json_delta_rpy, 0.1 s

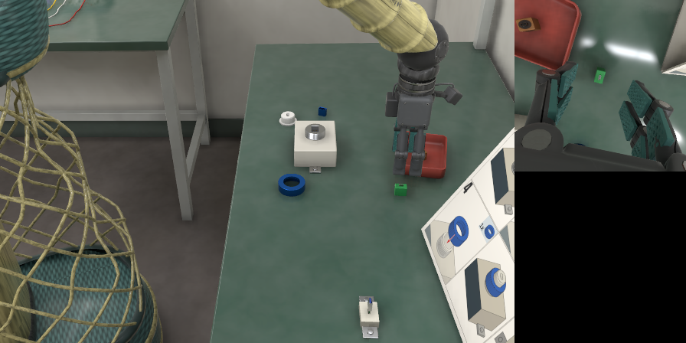R 775 -517 93, 0 -1 -100, -49 -87 1, 65. Base. Camera 219 -1298 764, 25 76 -60, 94 -34 -4

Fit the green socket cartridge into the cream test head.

{"arm": {"position": {"x": 0.0, "y": -0.2, "z": -0.3}, "rotation": {"roll": -0.1, "pitch": 0.1, "yaw": 0.1}}, "base": {"forward": -0.1, "left": 0.0, "turn_left": 0.0}}
